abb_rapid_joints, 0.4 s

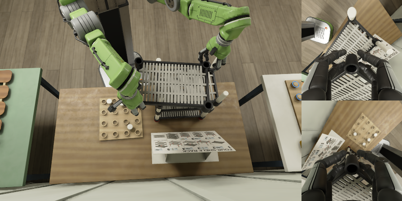R joints -9 50 52 11 120 150 -73, 656 -100 509, -1 2 -100, -94 -35 0, 25, tips 18 -21 147, 18 21 147, -18 23 147, -18 -23 147. L joints 13 30 73 16 112 165 -66, 605 288 506, 4 -10 -99, 95 32 1, 25, tips 18 21 147, 18 -21 146, -18 -23 147, -18 23 147. Torso joints 823. Base. Camera 908 -141 1266, -30 15 -94, 39 92 2
T_ROB_R: MoveAbsJ [-9.1,50.4,52.3,10.7,119.6,149.7,-72.5], vmax, fine, tool0;
T_ROB_R: g_MoveTo 25.4;
T_ROB_R: Set_thumb [18.5,-20.8,146.6];
T_ROB_R: Set_index [18.4,20.5,146.8];
T_ROB_R: Set_middle [-18.4,23.2,147.0];
T_ROB_R: Set_ring [-18.4,-22.9,146.8];
T_ROB_L: MoveAbsJ [12.7,30.3,73.2,16.2,111.8,165.2,-66.1], vmax, fine, tool0;
T_ROB_L: g_MoveTo 25.1;
T_ROB_L: Set_thumb [18.4,20.6,146.6];
T_ROB_L: Set_index [18.4,-20.5,146.5];
T_ROB_L: Set_middle [-18.4,-22.9,146.8];
T_ROB_L: Set_ring [-18.4,23.1,146.9];
Set_torso [823.1];
Set_base [0.0,0.0,0.0];

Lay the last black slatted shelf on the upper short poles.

T_ROB_R: MoveAbsJ [-9.0,50.3,52.5,10.7,119.7,149.9,-72.6], vmax, fine, tool0;
T_ROB_R: g_MoveTo 25.6;
T_ROB_R: Set_thumb [18.5,-21.0,147.0];
T_ROB_R: Set_index [18.4,20.9,146.9];
T_ROB_R: Set_middle [-18.4,-14.8,128.0];
T_ROB_R: Set_ring [-18.4,14.0,128.5];
T_ROB_L: MoveAbsJ [12.7,30.3,73.4,16.1,111.9,165.3,-66.1], vmax, fine, tool0;
T_ROB_L: g_MoveTo 25.3;
T_ROB_L: Set_thumb [18.4,20.7,146.7];
T_ROB_L: Set_index [18.4,-20.8,146.6];
T_ROB_L: Set_middle [-18.4,14.1,127.9];
T_ROB_L: Set_ring [-18.4,-14.4,128.5];
Set_base [-0.2,0.4,0.7];
